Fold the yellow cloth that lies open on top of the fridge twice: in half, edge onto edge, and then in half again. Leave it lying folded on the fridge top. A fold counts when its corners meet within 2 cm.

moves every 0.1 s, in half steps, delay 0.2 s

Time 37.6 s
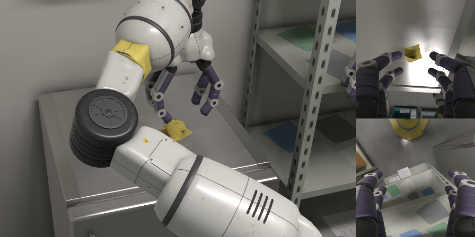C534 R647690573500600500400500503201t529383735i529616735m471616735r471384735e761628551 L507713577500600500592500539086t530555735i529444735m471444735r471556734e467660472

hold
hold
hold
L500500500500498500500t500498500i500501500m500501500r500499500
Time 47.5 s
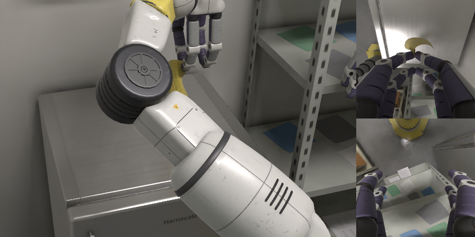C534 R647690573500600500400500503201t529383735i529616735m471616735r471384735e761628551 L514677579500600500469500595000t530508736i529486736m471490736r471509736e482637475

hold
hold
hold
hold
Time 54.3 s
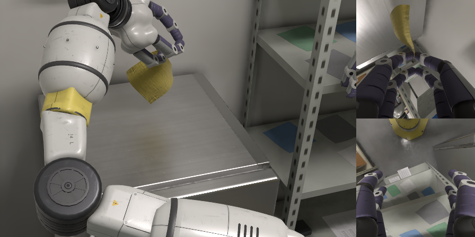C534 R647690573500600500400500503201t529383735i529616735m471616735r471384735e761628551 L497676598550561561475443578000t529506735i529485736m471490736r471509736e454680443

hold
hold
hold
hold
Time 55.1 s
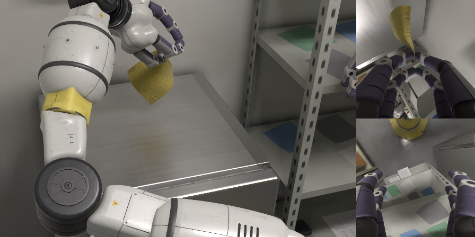C534 R647690573500600500400500503201t529383735i529616735m471616735r471384735e761628551 L497676598550561561475443578000t529506735i529485736m471490736r471509736e454680443

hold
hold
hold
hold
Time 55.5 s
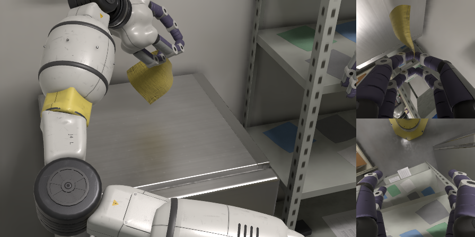C534 R647690573500600500400500503201t529383735i529616735m471616735r471384735e761628551 L497676598550561561475443578000t529506735i529485736m471490736r471509736e454680443

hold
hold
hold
L500508496505500501500
L502516492513500502500
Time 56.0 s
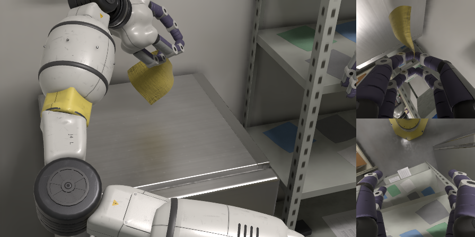C534 R647690573500600500400500503201t529383735i529616735m471616735r471384735e761628551 L497676598550561561475443578000t529506735i529485736m471490736r471509736e454680443

L504526484516500504500
L506530478519500505500
L510532469516500504500
L511532459511500503500
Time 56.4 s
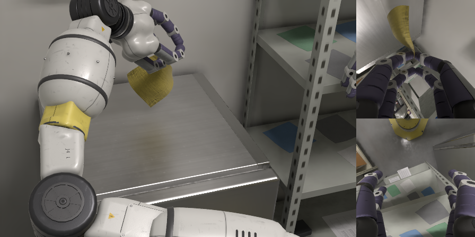C534 R647690573500600500400500503201t529383735i529616735m471616735r471384735e761628551 L497679597549557566476436573000t529506735i529485737m471490736r471509736e452684438

L514536450
L518538443
L518546440
L519552438496502498500
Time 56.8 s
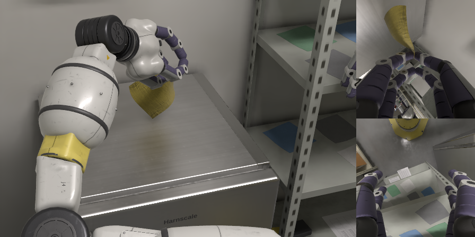C534 R647690573500600500400500503201t529383735i529616735m471616735r471384735e761628551 L500686588547554570477431568000t529506735i529485737m471490736r471509736e450695427

L519558438491504496500
L519564438488504495500
L518566440488504495500
L520570439489502497500e508546458
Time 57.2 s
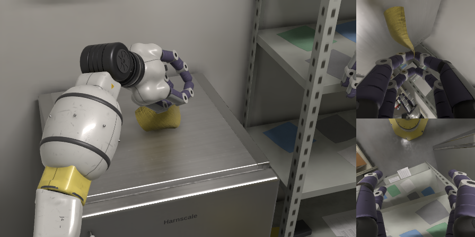C534 R647690573500600500400500503201t529383735i529616735m471616735r471384735e761628551 L504697575548555569476433570000t529506735i529485737m471490736r471509736e450705415

L516568444489502497500e508546463
L516566449489502497500e509540467
L514558457488504495500e507530473
L513552462489504497500
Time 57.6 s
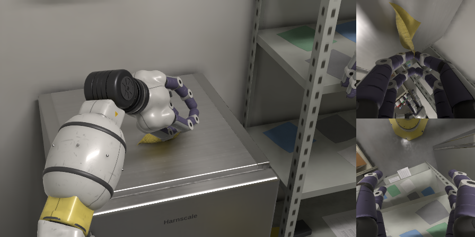C534 R647690573500600500400500503201t529383735i529616735m471616735r471384735e761628551 L508711563549558565475438574000t529506735i529485737m471490736r471509736e452715406

L506536475492502498500
L506524483
L502510492
hold
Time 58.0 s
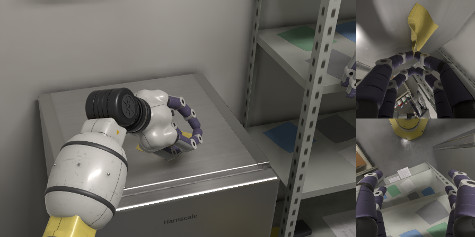C534 R647690572500600500400500503201t529383735i529616735m471616735r471384735e761628551 L510720556550560562474442577000t529506735i529485736m471490736r471509736e453721399

hold
hold
L501498497t500488494i500520490m500519491r500481491
L503496494t500501497i500507494m500505495r500495495
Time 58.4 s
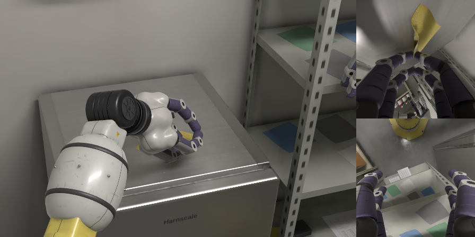C534 R647690573500600500400500503201t529383735i529616735m471616735r471384735e761628551 L510721555551561561474443578000t529506735i529485736m471490736r471509736e454722399

L505492488t500519500i500483498m500480499r500521499
L508490482t500537500i500467499m500462499r500531499
L509486472i500465501m500465501r500538501
L512482465498500501500t500526500i500478500m500476500
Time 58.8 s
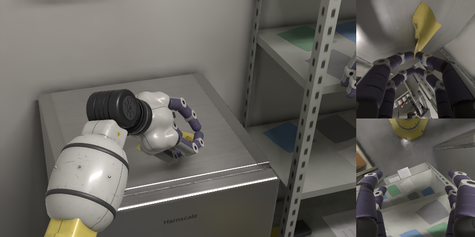C534 R647690573500600500400500503201t529383735i529616735m471616735r471384735e761628551 L511720554551561561474443578013t529517734i529479734m471482734r471518734e454722398

L509470476493498504500
L506458494486498508500m500496500
L498456517480502517500
L490464531475510524500
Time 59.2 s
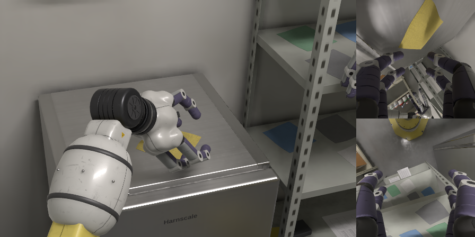C534 R647690572500600500400500503201t529383735i529616735m471616735r471384735e761628551 L512715548548563561474444579074t529550735i529450734m471451734r471549735e454723396

L485476541476516526500
L484486544477518528500
L482494545480520528500
L482496545482520529500e506414596
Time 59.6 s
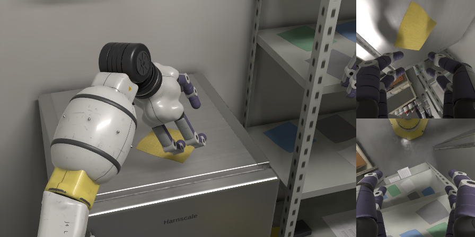C534 R647690573500600500400500503201t529383735i529616735m471616735r471384735e761628551 L510710553542578546488454588075t529551735i529450734m471450734r471550735e450706414

L481500546482520529500e511420589
L480500544482520529500e517418588
L482502545482520529500
L482502545482520529500
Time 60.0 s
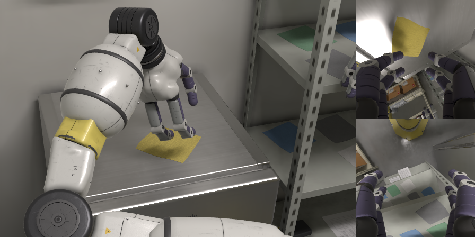C534 R647690572500600500400500503201t529383735i529616735m471616735r471384735e761628551 L505709561532590529510466594075t529551735i529450734m471450734r471550735e451689433

L481502543482520529500
L481502543484522528500
L481502546485522530500
L482504545485520530500
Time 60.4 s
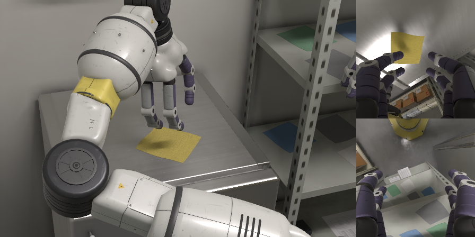C534 R647690573500600500400500503201t529383735i529616735m471616735r471384735e761628551 L501710569519597513529482594075t529551735i529450734m471450734r471550735e456675451

L486504539486516524500
L489502525491512519500
L492502514
L499500505
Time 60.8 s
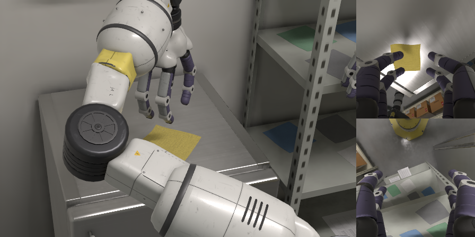C534 R647690573500600500400500503201t529383735i529616735m471616735r471384735e761628551 L497711577504600501543498590075t529551735i529450734m471450734r471550735e463666468

L500500500501500502500
L500500500
Lt500495500i500505500m500505500r500495500
L500498500501494502500
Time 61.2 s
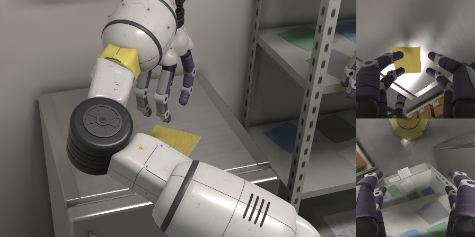C534 R647690573500600500400500503201t529383735i529616735m471616735r471384735e761628551 L496711578500600500545500589075t529551735i529450734m471450734r471550735e465665471

L501496497500484500500t500495500r500495500
L500494496500474500500t500499500i500500501m500500501r500499500e500492493
L500494496500468500500t500493498i500509498m500509498r500491498
L501494495500464500500t500497500i500503500m500503500r500498500
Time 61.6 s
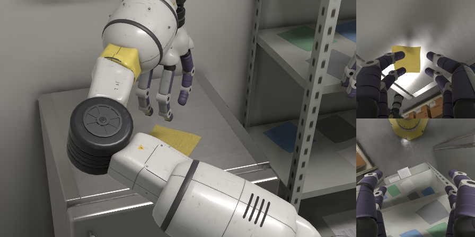C534 R647690573500600500400500503201t529383735i529616735m471616735r471384735e761628551 L496711578500600500539500592066t529545735i529454734m471455734r471545735e465664471

L501492495500464500500t500493499i500510498m500510498r500490498
L500494493500464500500t500502501i500498501m500498501r500502501
L500492493500464500500
L501494495500464500500t500503501i500496501e502488492
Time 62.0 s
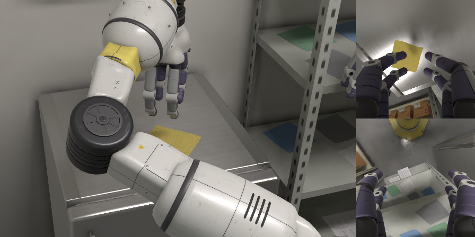C534 R647690573500600500400500503201t529383735i529616735m471616735r471384735e761628551 L496709577500600500514500599053t529540734i529461733m471461734r471539733e465663470

L501494495500466500500
L501494495500466500500
L501494495500466500500
L501494495499464498500
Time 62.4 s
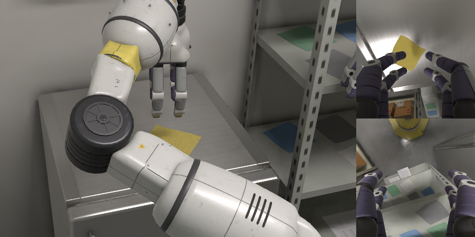C534 R647690573500600500400500503201t529383735i529616735m471616735r471384735e761628551 L497708575500600500487500599060t529543735i529458734m471458735r471542735e465661468

L501494495499464498500
L501494495500464500500
L500494493500464500500
L500494493500466500500
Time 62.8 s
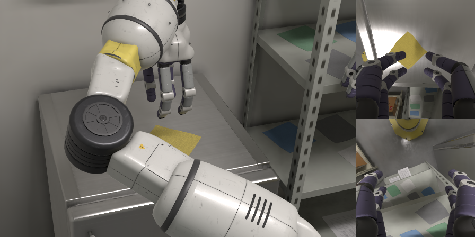C534 R647690573500600500400500503201t529383735i529616735m471616735r471384735e761628551 L497707574500600500462500592060t529543735i529457734m471458735r471542735e465661467

L500494493500466500500e501490495
L501496495500464500500
L501496495500464500500
L502498492499464498500
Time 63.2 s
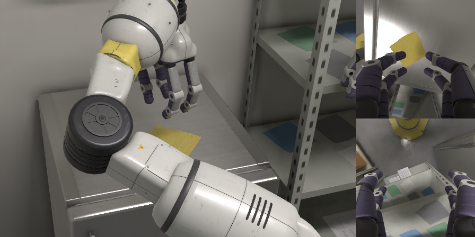C534 R647690573500600500400500503201t529383735i529616735m471616735r471384735e761628551 L497706573500600500439500579060t529543735i529457734m471458735r471542735e465660466

L501498490499466498500
L502500487500466500500
L503506485500466500500
L503522477500468500500e491506477
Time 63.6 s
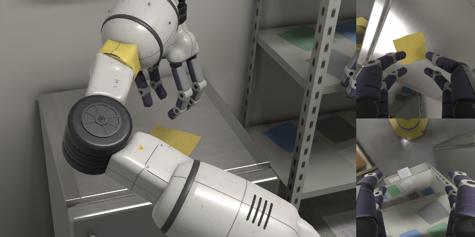C534 R647690573500600500400500503201t529383735i529616735m471616735r471384735e761628551 L497705571500600500420500560060t529543735i529457734m471458735r471542735e465659464

L505538469499472498500
L506546466499482498500
L504540472
L503526485
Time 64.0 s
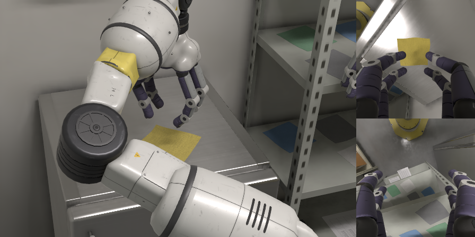C534 R647690573500600500400500503201t529383735i529616735m471616735r471384735e761628551 L498710566500600501409499541060t529543735i529457734m471458735r471542735e463661460

L501510495
hold
hold
L498516501t500502500i500498500m500498500r500502500
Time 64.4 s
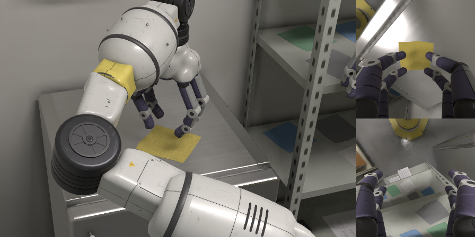C534 R647690573500600500400500503201t529383735i529616735m471616735r471384735e761628551 L499715563500600500408500540060t529543735i529457734m471458735r471542735e460665456

L499536503
L498552501t500501500
L500550500
L500542500e494512494
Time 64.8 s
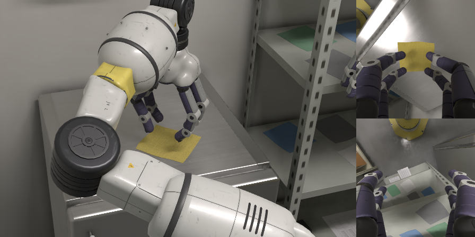C534 R647690573500600500400500503201t529383735i529616735m471616735r471384735e761628551 L499720563500600500408500540063t529544735i529456734m471456735r471544735e460666456

L500530500e496506493
L500516500
hold
hold
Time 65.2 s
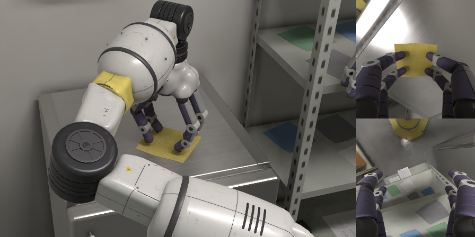C534 R647690573500600500400500503201t529383735i529616735m471616735r471384735e761628551 L499727563500600500408500540063t529544735i529456734m471456735r471544735e459669456

hold
L500502500
L500506500
L500508500
L500508500
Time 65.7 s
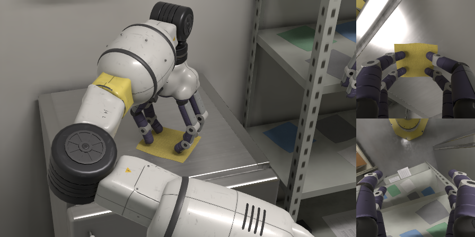C534 R647690573500600500400500503201t529383735i529616735m471616735r471384735e761628551 L499728563500600500408500540063t529544735i529456734m471456735r471544735e459670455

L500508500
L500508500
hold
L499508498
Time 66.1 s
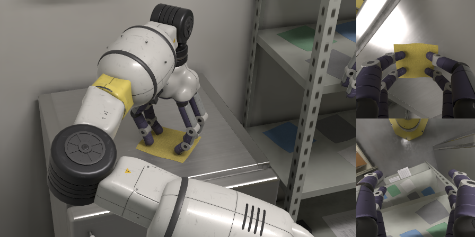C534 R647690572500600500400500503201t529383735i529616735m471616735r471384735e761628551 L499729563500600500408500540063t529544735i529456734m471456735r471544734e458670455

hold
Li500500501
hold
Lt500494500i500504501m500505500r500495500
Li500504500
L498510501t500494500i500505500m500505500
L498508501t500495500i500505500m500505500r500496500
Lt500495500m500505500r500496500
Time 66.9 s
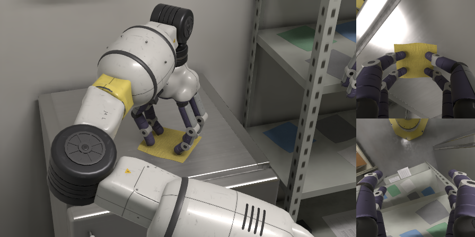C534 R647690572500600500400500503201t529383735i529616735m471616735r471384735e761628551 L499729563500600500408500540056t529540735i529458734m471459735r471541734e458670455

Lt500495500i500504500m500505500r500496500
Lt500495500i500504500m500505500r500496500
Lt500495500i500504500m500505500r500496500
Lt500495500i500504500m500505500r500496500
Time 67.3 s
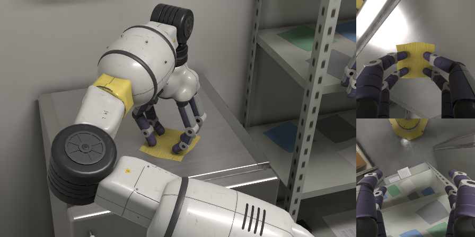C534 R647690572500600500400500503201t529383735i529616735m471616735r471384735e761628551 L499729563500600500408500540047t529534735i529462734m471465735r471537734e458670455

Lt500495500i500504500m500505500r500496500
Lt500495500i500504500m500505500r500496500
Lt500495500i500504500m500505500r500496500
L500510500t500495500i500504500m500505500r500501500
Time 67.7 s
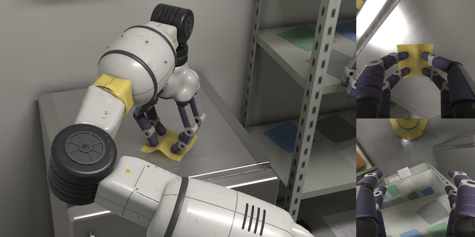C534 R647690572500600500400500503201t529383735i529616735m471616735r471384735e761628551 L499729563500600500408500540037t529529735i529466734m471470735r471533734e458670455

Lt500495500i500504500m500505500
L499508498t500496500i500504500m500505499
Lt500496501i500504501m500506500
Lt500496501i500504501
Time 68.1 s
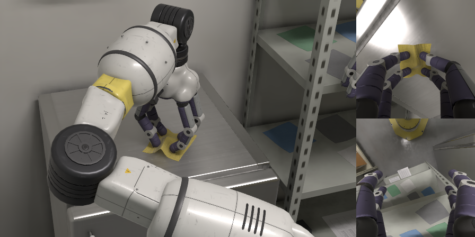C534 R647690572500600500400500503201t529383735i529616735m471616735r471384735e761628551 L499729563500600500409500540026t529522734i529471734m471474735r471532734e458670455

Lt500496500i500504500m500505500
Lt500495500i500505500m500505500
Lt500495500i500505500m500505500
Lt500495500i500505500m500505500
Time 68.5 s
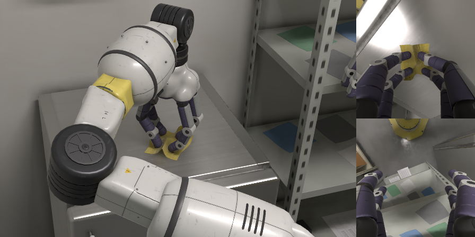C534 R647690572500600500400500503201t529383735i529616735m471616735r471384735e761628551 L499729563500600500409500540017t529517735i529475735m471480735r471533734e458670455

Lt501500500i500505500m500505500
Li500505500m500506500
Lt500502500i500501500m500506500
Li500499500m500506500
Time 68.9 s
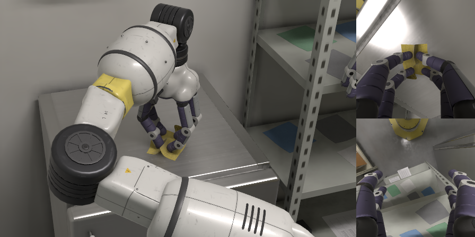C534 R647690572500600500400500503201t529383735i529616735m471616735r471384735e761628551 L499729563500600500409500540008t529513735i529479735m471485735r471533734e458670455

Lm500506500
Li500501500m500501499
Lt500497499i500505499m500504498r500496499
Lt500495498i500509497m500507496r500492498
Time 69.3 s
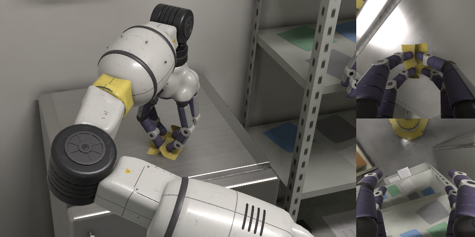C534 R647690572500600500400500503201t529383735i529616735m471616735r471384735e761628551 L499729563500600500409500540008t529514734i529480734m471492735r471533734e458670455

Lt500494498i500510497m500509496r500490498
Li500508497
Lt500496499
hold
